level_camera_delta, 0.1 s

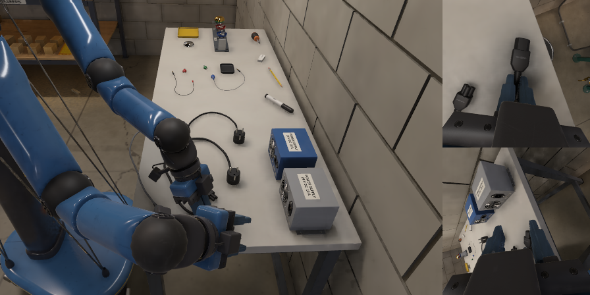R 56 522 376, 56 63 54, -16 72 -67, 42. L -12 629 498, 34 91 -24, -48 -5 -87, 9. Camera 646, 3 64 77, 100 -4 0

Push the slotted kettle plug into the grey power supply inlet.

R500500500 L501497501500500500491
